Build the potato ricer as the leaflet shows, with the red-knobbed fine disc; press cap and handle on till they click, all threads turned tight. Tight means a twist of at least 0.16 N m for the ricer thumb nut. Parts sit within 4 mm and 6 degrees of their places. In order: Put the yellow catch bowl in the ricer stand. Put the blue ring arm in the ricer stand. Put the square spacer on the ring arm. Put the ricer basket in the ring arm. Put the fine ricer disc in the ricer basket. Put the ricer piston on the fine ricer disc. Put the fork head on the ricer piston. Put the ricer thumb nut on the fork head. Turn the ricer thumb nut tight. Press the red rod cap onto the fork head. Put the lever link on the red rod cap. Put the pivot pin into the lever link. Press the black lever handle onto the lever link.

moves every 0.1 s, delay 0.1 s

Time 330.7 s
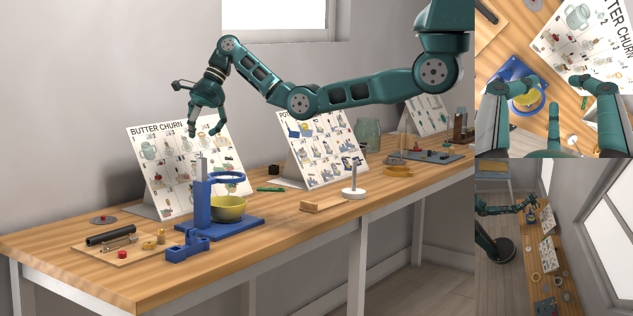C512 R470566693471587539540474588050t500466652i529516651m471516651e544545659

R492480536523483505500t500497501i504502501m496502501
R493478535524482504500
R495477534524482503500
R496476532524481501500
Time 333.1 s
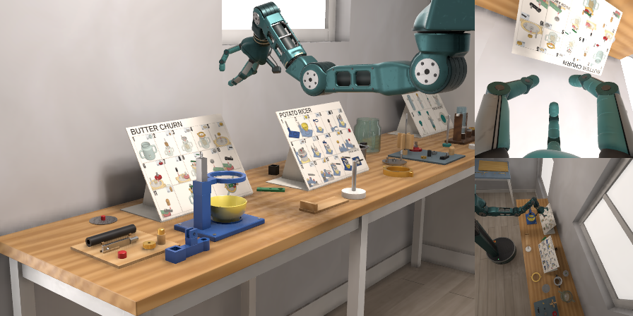C512 R498535744442576528437479425057t500463653i532519652m468519652e556531680

R541501511506488474500
R543498511506489474500
R544497510505489473500
R544495509503490473500
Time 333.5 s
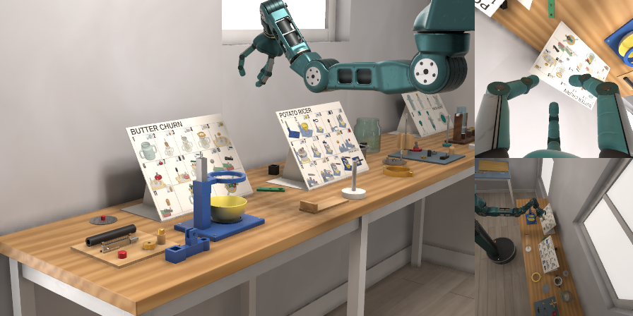C512 R517535749469591527449508415057t500463653i532519652m468519652e559529682

R545494508501491474500
R546491508500492474500
R546489507500492474500
R545487505499493474500
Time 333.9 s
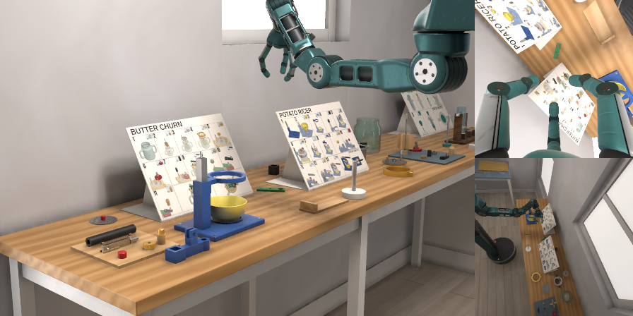C512 R537532752502596526466525409057t500463653i532519652m468519652e561527685

R543487504498494476500
R534488502498496480500
R525491501498497486500
R513495500499499492500
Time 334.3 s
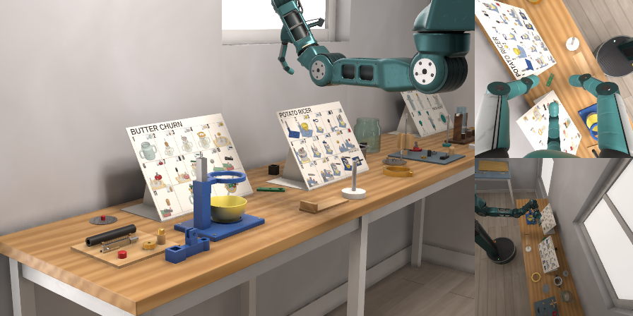C512 R553527753528593525481531407057t500463653i532519652m468519652e563526686

hold
hold
hold
B502500499
